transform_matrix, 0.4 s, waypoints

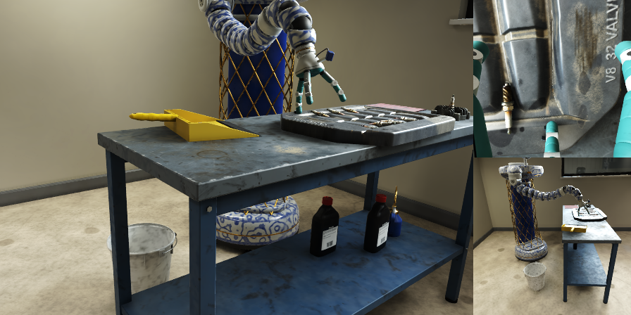R 913 270 881, 29 27 -92, 24 -95 -20, 142, tips 0 -82 147, 71 41 147, -71 41 147. Camera 2146 178 1031, -96 -12 -26, -13 99 3
matrix: 0.926 0.243 0.290 0.913 0.166 -0.949 0.266 0.270 0.340 -0.198 -0.919 0.881; gripper: 0.142; thumb: 0.000 -0.082 0.147; index: 0.071 0.041 0.147; middle: -0.071 0.041 0.147

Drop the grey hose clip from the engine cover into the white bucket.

matrix: 0.927 0.246 0.284 0.905 0.172 -0.949 0.263 0.262 0.334 -0.195 -0.922 0.895; gripper: 0.124; thumb: 0.000 -0.070 0.147; index: 0.060 0.034 0.147; middle: -0.060 0.034 0.147
